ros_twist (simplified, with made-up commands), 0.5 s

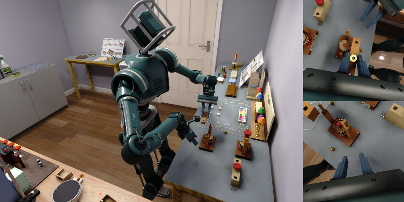R 341 -96 97, 34 38 -86, 75 -66 0, 32. L 365 69 165, 2 -53 -85, -100 -4 0, 21. Base. Camera 508 -875 777, -41 78 -48, 90 43 -6

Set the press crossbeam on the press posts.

right_twist: {linear: {x: 0.000, y: 0.000, z: 0.000}, angular: {x: 0.00, y: 0.00, z: 0.00}}
right_gripper: {position: 0.032}
left_twist: {linear: {x: -0.018, y: -0.051, z: -0.026}, angular: {x: 0.01, y: 0.00, z: -0.05}}
left_gripper: {position: 0.000}
cmd_vel: {linear: {x: 0.000, y: 0.000}, angular: {z: 0.000}}
